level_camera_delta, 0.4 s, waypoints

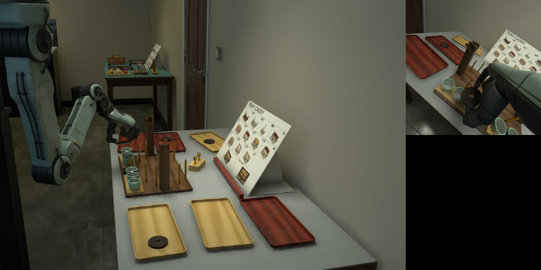R -323 527 1519, -6 99 12, 90 0 43, 30, tips 21 22 132, 22 90 133, 8 54 76, -13 51 68. Base. Camera 648, 1 31 95, 100 -2 0

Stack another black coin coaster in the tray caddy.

R541531424499520500485t500504499i500496499m500500500r500500500 B500500500
